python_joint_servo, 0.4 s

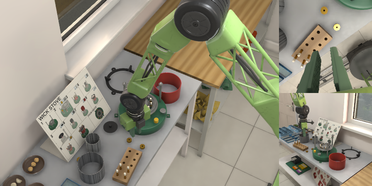R joints -9 40 121 -1 19 34, 727 100 144, 0 0 -100, -41 -91 0, 20. Torso joints 609. Base. Camera 246 886 1445, 33 -57 -75, -86 -51 0
arm.servo_j([-0.150, 0.703, 2.110, -0.011, 0.329, 0.585])
arm.gripper.move(0.020)
torso.move(0.609)
base.move(0.000, 0.000, 0.000)

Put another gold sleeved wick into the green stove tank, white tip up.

arm.servo_j([-0.274, 0.772, 2.125, 0.008, 0.250, 0.389])
